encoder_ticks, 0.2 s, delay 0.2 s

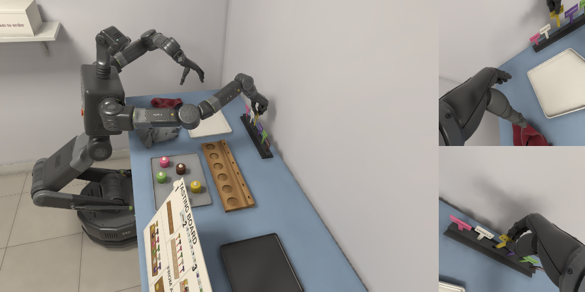R joints 102 24 -56 42 50 -78 20, 762 -296 953, 0 0 -100, 99 -15 0, 0, tips 15 41 124, 23 56 125, 6 53 125, -10 43 56, -22 42 51. L joints 123 17 -79 99 76 -98 80, 504 -9 1021, 0 0 -100, -100 0 0, 96, tips 15 12 123, 21 -106 124, 4 -106 125, -13 -107 122, -28 -104 102. Torso joints 159. Base. Camera 42 -1312 1770, 34 67 -66, 91 -40 7
3211,2320,1411,2526,2623,1163,2278,0,15,41,124,23,56,125,6,53,125,-10,43,56,-22,42,51,3442,2239,1147,3180,2910,929,2961,96,15,12,123,21,-106,124,4,-106,125,-13,-107,122,-28,-104,102,159,0,0,2048

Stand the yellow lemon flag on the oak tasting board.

3207,2354,1394,2585,2646,1149,2297,1,17,60,116,21,47,122,5,44,120,-10,44,55,-21,41,52,3445,2238,1148,3179,2911,927,2961,96,15,12,123,21,-106,124,4,-106,125,-13,-107,122,-28,-104,102,158,0,0,2048
